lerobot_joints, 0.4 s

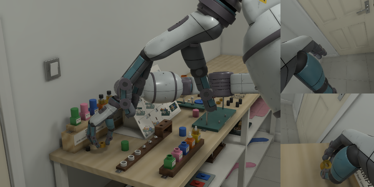R joints 100 46 -65 65 76 -56 -5, 957 -383 60, 1 0 -100, 94 35 1, 23, tips 22 35 153, 33 79 155, 9 78 155. L joints 117 55 -35 99 70 -112 29, 700 398 517, 0 0 -100, -100 0 0, 119, tips 21 14 152, 30 -130 154, 6 -130 154. Torso joints 396. Base. Camera 730 994 733, 4 -95 -31, -100 -3 -3
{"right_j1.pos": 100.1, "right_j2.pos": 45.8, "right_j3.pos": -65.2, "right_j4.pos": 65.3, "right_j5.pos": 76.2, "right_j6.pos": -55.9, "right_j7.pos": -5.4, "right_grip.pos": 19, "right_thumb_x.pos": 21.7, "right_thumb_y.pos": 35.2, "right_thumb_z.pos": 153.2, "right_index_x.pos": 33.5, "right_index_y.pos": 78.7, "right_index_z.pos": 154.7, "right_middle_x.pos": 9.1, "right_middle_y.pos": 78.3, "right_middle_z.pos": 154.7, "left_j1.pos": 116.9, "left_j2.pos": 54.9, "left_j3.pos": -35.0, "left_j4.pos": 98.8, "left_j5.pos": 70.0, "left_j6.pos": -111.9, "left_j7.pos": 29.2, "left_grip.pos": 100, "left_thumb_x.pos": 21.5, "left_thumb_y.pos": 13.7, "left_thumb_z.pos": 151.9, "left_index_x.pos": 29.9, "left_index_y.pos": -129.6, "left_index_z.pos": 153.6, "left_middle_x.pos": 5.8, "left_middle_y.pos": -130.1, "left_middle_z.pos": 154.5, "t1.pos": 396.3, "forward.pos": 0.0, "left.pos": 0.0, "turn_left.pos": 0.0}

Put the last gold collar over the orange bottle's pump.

{"right_j1.pos": 98.8, "right_j2.pos": 56.1, "right_j3.pos": -61.0, "right_j4.pos": 79.9, "right_j5.pos": 88.4, "right_j6.pos": -63.0, "right_j7.pos": -20.0, "right_grip.pos": 6, "right_thumb_x.pos": 22.7, "right_thumb_y.pos": 50.2, "right_thumb_z.pos": 149.2, "right_index_x.pos": 32.5, "right_index_y.pos": 72.7, "right_index_z.pos": 152.7, "right_middle_x.pos": 8.1, "right_middle_y.pos": 70.3, "right_middle_z.pos": 151.7, "left_j1.pos": 116.8, "left_j2.pos": 54.9, "left_j3.pos": -35.0, "left_j4.pos": 98.8, "left_j5.pos": 70.0, "left_j6.pos": -111.9, "left_j7.pos": 29.2, "left_grip.pos": 100, "left_thumb_x.pos": 21.5, "left_thumb_y.pos": 13.7, "left_thumb_z.pos": 151.9, "left_index_x.pos": 29.9, "left_index_y.pos": -129.6, "left_index_z.pos": 153.6, "left_middle_x.pos": 5.8, "left_middle_y.pos": -130.1, "left_middle_z.pos": 154.5, "t1.pos": 396.5, "forward.pos": -0.1, "left.pos": -0.1, "turn_left.pos": 0.0}
